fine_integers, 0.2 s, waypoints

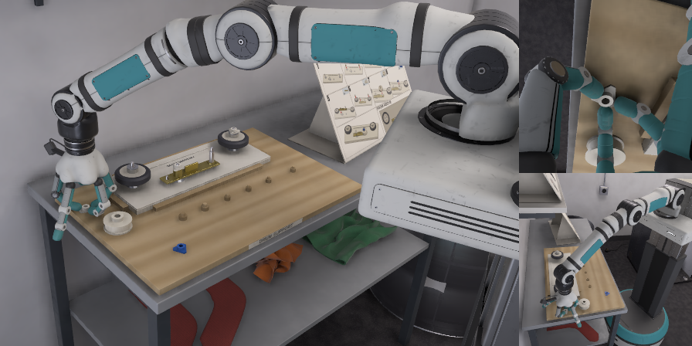R 769 44 14, -1 0 -100, -91 -41 1, 20, tips 0 -17 132, 106 -34 135, 11 15 132, -11 14 132, -102 -33 138. Base. Camera 43 900 748, 32 -81 -50, -91 -40 7
76917,4352,1399,26332,-17003,-47,1977,0,-1742,13199,10630,-3443,13478,1067,1469,13240,-1084,1446,13232,-10200,-3312,13845,0,0,0

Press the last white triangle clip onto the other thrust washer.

76959,4365,1200,26345,-17009,-36,459,0,-1351,12902,10030,-3243,13978,756,1040,12938,-770,1026,12935,-10117,-3291,13873,5,3,0
